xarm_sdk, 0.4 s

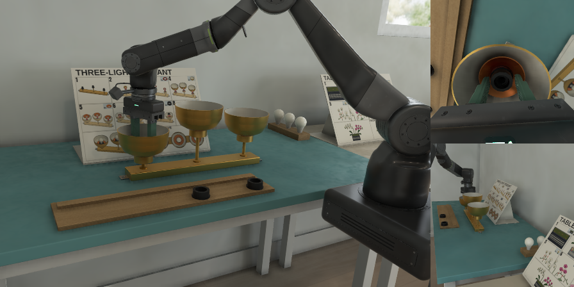R 491 494 97, 0 0 -100, 91 42 0, 48. Base. Camera -500 825 416, 84 -47 -29, -47 -88 6
arm.set_servo_cartesian([491.0, 494.1, 97.4, -180.0, 0.3, 115.0])
arm.set_gripper_position(373)
base.move(0.0, 0.0, 0.0)

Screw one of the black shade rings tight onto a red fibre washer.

arm.set_servo_cartesian([490.6, 494.4, 97.2, -179.9, 0.2, 171.2])
base.move(-0.1, 0.1, 0.0)
